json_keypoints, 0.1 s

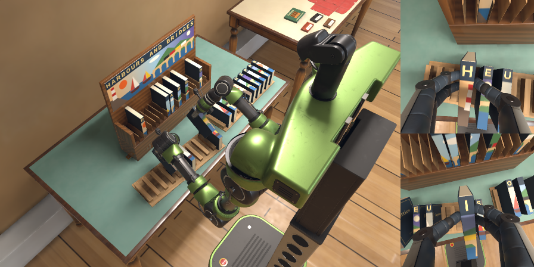R 555 -146 249, 39 -10 -92, -14 -99 5, 18, tips 0 -17 144, 12 18 146, -12 18 146. L 584 86 166, 40 5 -91, -7 -99 -9, 18, tips 0 17 144, 12 -18 146, -12 -18 147. Base. Camera -96 658 1480, 37 -47 -80, -78 -63 0
{"right": {"points": [508.4, -133.9, 358.5, 557.7, -127.0, 247.7, 552.4, -164.8, 249.5], "thumb": [0.0, -17.4, 143.6], "index": [11.5, 17.8, 145.5], "middle": [-11.5, 18.1, 145.6]}, "left": {"points": [535.8, 79.7, 276.1, 583.0, 67.3, 164.8, 585.6, 104.9, 168.2], "thumb": [0.0, 17.2, 144.4], "index": [11.5, -17.8, 146.3], "middle": [-11.5, -17.7, 146.6]}, "base": [0.0, 0.0, 0.000]}

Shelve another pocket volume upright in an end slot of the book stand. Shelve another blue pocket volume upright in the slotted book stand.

{"right": {"points": [487.1, -151.5, 401.0, 557.8, -153.0, 303.3, 554.6, -176.2, 304.2], "thumb": [0.0, 0.7, 135.7], "index": [11.5, 1.9, 139.7], "middle": [-11.5, 2.8, 139.5]}, "left": {"points": [513.2, 82.0, 289.6, 583.5, 76.2, 191.7, 584.4, 99.4, 193.8], "thumb": [0.0, -4.1, 134.2], "index": [11.5, -0.4, 139.4], "middle": [-11.5, 1.3, 138.6]}, "base": [0.1, 0.0, 0.000]}
